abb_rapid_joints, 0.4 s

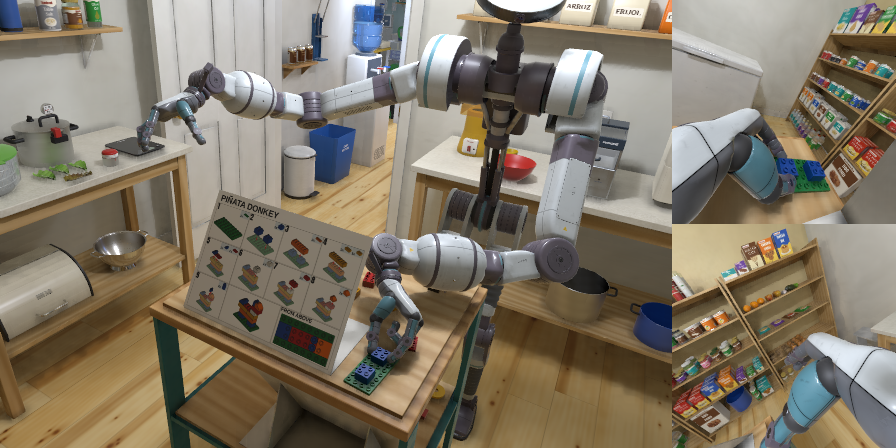R joints 14 65 22 88 83 -52 45, 680 -693 1202, 52 62 -59, 77 -64 0, 119, tips 21 -14 152, 30 130 154, 6 130 155. L joints 48 9 -58 85 -28 -99 154, 782 12 899, 82 -3 -58, -4 -100 1, 13, tips 23 -36 153, 23 -82 154, 9 -56 79. Torso joints 546. Base. Camera 1573 312 1628, -78 -43 -45, -51 86 6
T_ROB_R: MoveAbsJ [14.0,65.4,21.6,88.3,83.3,-51.6,44.6], vmax, fine, tool0;
T_ROB_R: g_MoveTo 119.0;
T_ROB_R: Set_thumb [21.3,-13.6,151.9];
T_ROB_R: Set_index [29.9,129.6,153.6];
T_ROB_R: Set_middle [5.8,130.3,154.5];
T_ROB_L: MoveAbsJ [48.2,9.4,-58.5,84.7,-27.7,-98.8,153.9], vmax, fine, tool0;
T_ROB_L: g_MoveTo 12.7;
T_ROB_L: Set_thumb [23.2,-35.7,152.5];
T_ROB_L: Set_index [23.2,-81.8,154.4];
T_ROB_L: Set_middle [8.6,-55.9,78.9];
Set_torso [546.5];
Set_base [0.0,0.0,0.0];

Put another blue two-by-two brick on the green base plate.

T_ROB_R: MoveAbsJ [14.0,65.4,21.5,88.3,83.2,-51.6,44.6], vmax, fine, tool0;
T_ROB_R: Set_thumb [21.2,-13.5,151.9];
T_ROB_R: Set_index [30.0,129.5,153.6];
T_ROB_R: Set_middle [5.7,130.2,154.5];
T_ROB_L: MoveAbsJ [46.4,18.7,-59.3,93.8,-23.5,-89.7,149.7], vmax, fine, tool0;
T_ROB_L: g_MoveTo 0.0;
T_ROB_L: Set_thumb [25.2,-53.7,147.5];
T_ROB_L: Set_index [25.9,-64.1,149.4];
T_ROB_L: Set_middle [8.7,-55.9,78.9];
Set_base [-0.1,0.1,0.0];
